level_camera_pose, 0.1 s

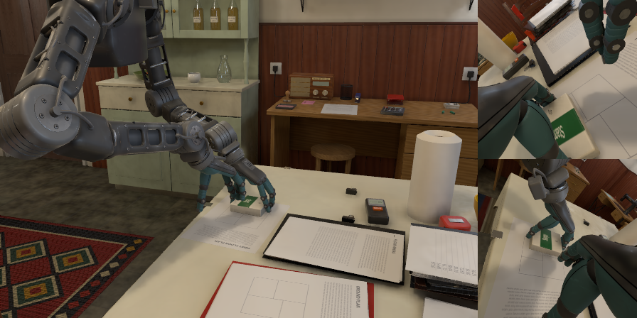R -57 449 1003, 1 100 0, 74 -1 67, 96, tips 15 -12 123, 21 106 124, 4 107 126, -13 107 122. L 34 523 1137, 1 100 0, -92 1 40, 96, tips 15 12 122, 21 -103 125, 4 -97 125, -12 -97 122. Base. Camera 539, 0 32 95, 100 1 0
R486612501501600500574499567096t500500500i500500500m500500500r500500500 L508631534501600500408501540096t500500500i500500500m500500500r500500500 B500500500

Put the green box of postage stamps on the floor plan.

L508631534501600501408500540095t501501500i500499500m500499500r500499500
